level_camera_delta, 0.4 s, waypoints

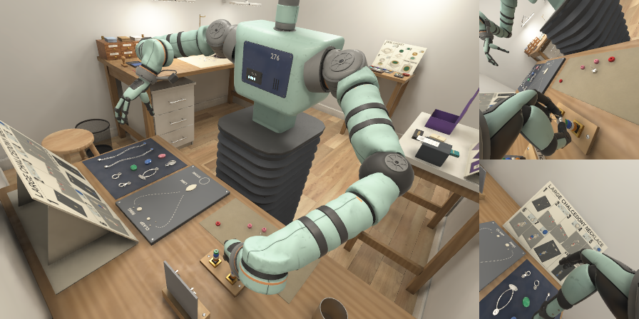R -282 363 701, 0 100 0, -69 0 -72, 81, tips 13 -10 103, 18 89 104, 3 90 105. L 41 529 315, -1 100 0, 47 0 -88, 2, tips 14 -28 90, 16 -48 91, 6 -37 53. Base. Camera 582, 6 57 82, 99 -10 0

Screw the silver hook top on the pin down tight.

R500500501500500500500t500500500 L500499503500599499498t501495498i500505498m500500500 B500499500
